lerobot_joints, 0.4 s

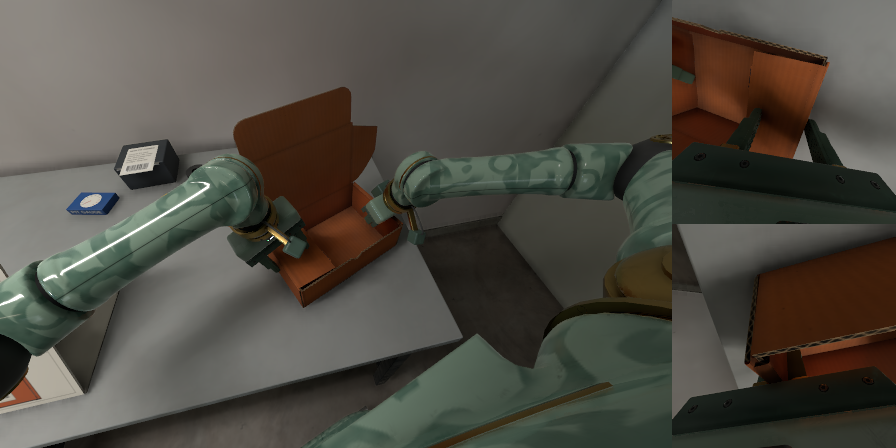R joints 65 72 -77 123 66 -70 72, 482 -315 26, 45 6 -89, -12 99 0, 9. L joints 79 5 -78 92 99 -102 122, 452 -93 74, 3 -26 -96, -13 95 -27, 61. Torso joints 252. Base. Camera 168 -37 501, 55 -31 -77, -49 -87 0
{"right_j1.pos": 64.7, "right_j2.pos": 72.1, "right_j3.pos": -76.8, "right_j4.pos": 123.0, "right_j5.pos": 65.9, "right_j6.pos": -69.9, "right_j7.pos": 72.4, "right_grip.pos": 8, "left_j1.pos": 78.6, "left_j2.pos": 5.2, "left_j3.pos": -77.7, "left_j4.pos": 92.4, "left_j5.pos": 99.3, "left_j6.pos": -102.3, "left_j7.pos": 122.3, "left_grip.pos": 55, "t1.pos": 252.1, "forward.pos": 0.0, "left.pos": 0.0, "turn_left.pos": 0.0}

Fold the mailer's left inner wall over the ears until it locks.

{"right_j1.pos": 64.1, "right_j2.pos": 71.7, "right_j3.pos": -77.1, "right_j4.pos": 122.3, "right_j5.pos": 65.3, "right_j6.pos": -69.1, "right_j7.pos": 72.2, "right_grip.pos": 6, "left_j1.pos": 84.9, "left_j2.pos": -3.7, "left_j3.pos": -85.2, "left_j4.pos": 79.8, "left_j5.pos": 109.9, "left_j6.pos": -112.6, "left_j7.pos": 127.3, "left_grip.pos": 42, "t1.pos": 251.6, "forward.pos": 0.0, "left.pos": 0.1, "turn_left.pos": 0.0}
